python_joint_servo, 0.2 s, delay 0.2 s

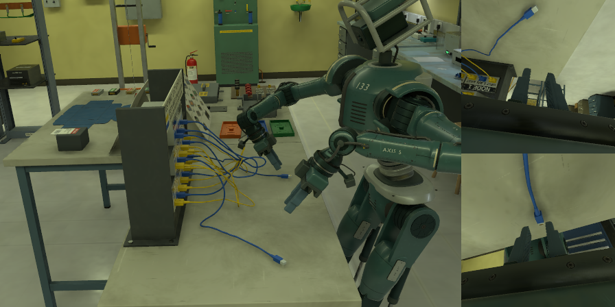R joints 56 55 -71 107 100 -98 -110, 315 -218 913, -51 18 -84, -33 -94 0, 25. L joints 107 96 -104 128 79 -59 19, 422 368 1058, 57 -15 -81, 26 97 1, 25. Torso joints 442. Base. Camera 696 1397 1615, -12 -92 -37, -99 14 -3
right.servo_j([0.973, 0.960, -1.237, 1.874, 1.744, -1.709, -1.912])
right.gripper.move(0.025)
left.servo_j([1.873, 1.677, -1.819, 2.226, 1.377, -1.033, 0.337])
left.gripper.move(0.025)
torso.move(0.442)
base.move(0.000, 0.000, 0.000)

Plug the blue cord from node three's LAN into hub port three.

right.servo_j([0.938, 0.963, -1.252, 1.892, 1.712, -1.676, -1.917])
right.gripper.move(0.021)
